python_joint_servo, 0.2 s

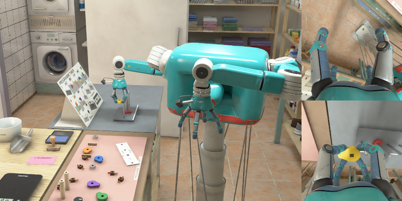R joints -65 9 73 119 -114 101 -39, -172 -572 145, 0 0 -100, -91 41 0, 38, tips 0 -26 123, 26 0 122, 0 26 122, -26 0 122. L joints 93 29 -66 91 -83 97 -8, 418 24 329, 0 0 -100, 0 -100 0, 126, tips 0 73 123, 73 0 123, 0 -73 123, -73 0 123. Torso joints 585. Base. Camera 1638 296 902, -87 -33 -35, -35 94 0
right.servo_j([-1.129, 0.157, 1.274, 2.085, -1.990, 1.762, -0.682])
right.gripper.move(0.038)
right.move_thumb(0.000, -0.026, 0.123)
right.move_index(0.026, 0.000, 0.122)
right.move_middle(0.000, 0.026, 0.122)
right.move_ring(-0.026, 0.000, 0.122)
left.servo_j([1.630, 0.503, -1.153, 1.597, -1.452, 1.702, -0.136])
left.gripper.move(0.126)
left.move_thumb(0.000, 0.073, 0.123)
left.move_index(0.073, 0.000, 0.123)
left.move_middle(0.000, -0.073, 0.123)
left.move_ring(-0.073, 0.000, 0.123)
torso.move(0.585)
base.move(0.000, 0.000, 0.000)

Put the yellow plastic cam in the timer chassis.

right.servo_j([-1.132, 0.132, 1.377, 1.920, -1.998, 1.767, -0.828])
right.gripper.move(0.023)
right.move_thumb(0.000, -0.021, 0.121)
right.move_index(0.018, 0.000, 0.120)
right.move_middle(0.000, 0.018, 0.120)
right.move_ring(-0.018, 0.000, 0.120)
left.servo_j([1.633, 0.503, -1.151, 1.595, -1.450, 1.703, -0.136])
torso.move(0.584)
